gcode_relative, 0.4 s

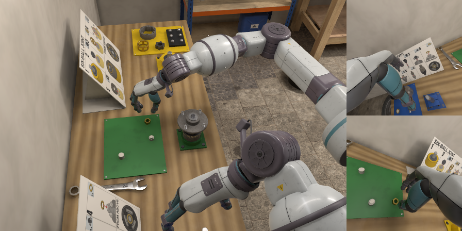R 693 -656 897, 1 0 -100, 86 -51 1, 36, tips 21 30 154, 34 86 155, 9 86 155. L 706 -56 1178, 0 0 -100, -100 0 0, 119, tips 21 14 152, 30 -130 154, 6 -130 154. Base. Camera 857 223 1876, -20 -62 -76, -96 30 1

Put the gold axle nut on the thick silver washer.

T1 G91 G1 X1.8 Y-1.8 Z-9.5 A0.0 B-0.2 C0.1 S35.6
